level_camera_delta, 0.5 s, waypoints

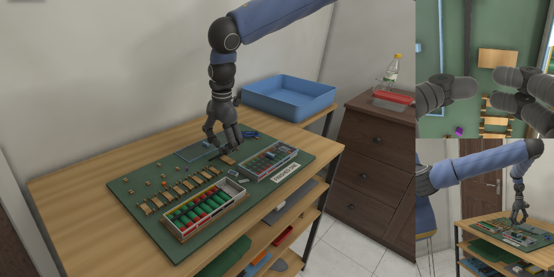R 47 453 723, 2 100 3, 69 1 -73, 12, tips 0 -18 159, 15 17 160, -15 17 160. Base. Camera 520, 0 50 87, 100 -1 0

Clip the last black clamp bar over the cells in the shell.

R522520559500500498499t500500500i500500500m500501500 B500500500
